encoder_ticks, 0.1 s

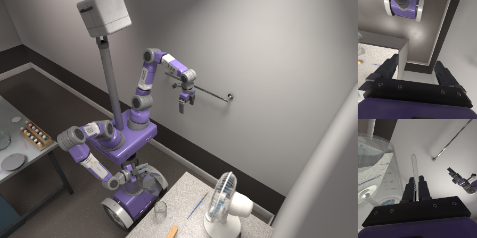R joints 54 30 24 124 -132 -61 72, 366 -152 226, 18 95 -25, -72 30 63, 12. L joints -3 -3 2 103 -20 82 8, 348 251 400, 0 0 -100, 0 100 0, 94. Torso joints 360. Camera 1015 -709 1378, -44 59 -68, 79 62 2
2660,2392,2323,3456,541,1359,2866,12,2011,2018,2067,3223,1819,2977,2142,94,360

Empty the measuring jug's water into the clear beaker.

2633,2422,2300,3373,515,1293,2978,0,2011,2018,2067,3223,1819,2977,2142,94,360
